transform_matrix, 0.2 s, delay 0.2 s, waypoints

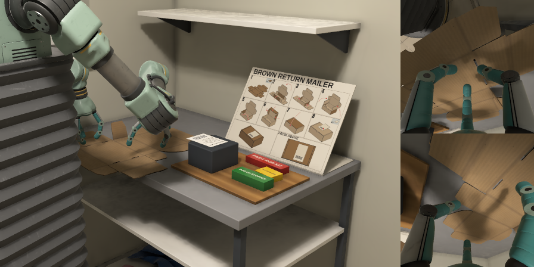R 507 -153 59, 15 7 -99, 26 96 11, 126, tips 0 -23 146, 83 48 138, -83 47 138. L 440 105 46, 14 -4 -99, 26 96 0, 44, tips 0 30 147, 26 -15 147, -26 -15 147. Base. Camera -725 -1074 592, 81 50 -31, 52 -85 1
right matrix: -0.954 0.257 0.155 0.507 0.270 0.960 0.072 -0.153 -0.130 0.110 -0.985 0.059; gripper: 0.126; thumb: 0.000 -0.023 0.146; index: 0.083 0.048 0.138; middle: -0.083 0.047 0.138
left matrix: -0.955 0.264 0.136 0.440 0.262 0.964 -0.036 0.105 -0.140 0.001 -0.990 0.046; gripper: 0.044; thumb: 0.000 0.030 0.147; index: 0.026 -0.015 0.147; middle: -0.026 -0.015 0.147
base: 0.000 0.000 0.000

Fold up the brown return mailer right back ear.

right matrix: -0.938 0.306 0.160 0.495 0.319 0.946 0.058 -0.166 -0.134 0.105 -0.985 0.037; gripper: 0.141; thumb: 0.000 -0.020 0.145; index: 0.094 0.054 0.130; middle: -0.094 0.054 0.130
left matrix: -0.948 0.317 0.032 0.443 0.317 0.948 -0.007 0.094 -0.032 0.003 -0.999 0.023; index: 0.027 -0.015 0.147
